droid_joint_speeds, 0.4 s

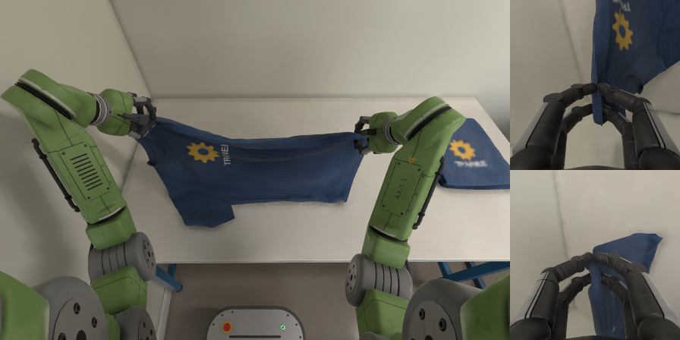R joints 17 -11 56 94 146 127 -57, 559 -298 278, 61 1 -79, -79 0 -61, 0, tips 19 -9 146, 18 6 144, -18 10 146, -18 -9 145. L joints 21 -1 52 98 149 143 101, 563 275 346, 65 -18 -74, -69 25 -67, 0, tips 18 10 144, 18 -4 142, -18 -7 143, -18 9 145. Torso joints 748. Base. Head 0 56. Camera 104 0 783, 56 0 -83, 0 -100 0

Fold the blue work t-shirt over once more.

[-0.11, 0.36, -0.33, -0.38, 0.13, -0.39, 0.25, 1.00, 0.000, 0.000, 0.000, 0.000, 0.000, 0.000, 0.000, 0.000, 0.000, 0.000, 0.000, 0.000, -0.13, 0.26, -0.38, -0.22, 0.17, -0.47, 0.27, 1.00, 0.000, 0.000, 0.000, 0.000, 0.000, 0.000, 0.000, 0.000, 0.000, 0.000, 0.000, 0.000, 0.001, 0.000, 0.000, 0.000, 0.00, 0.00]
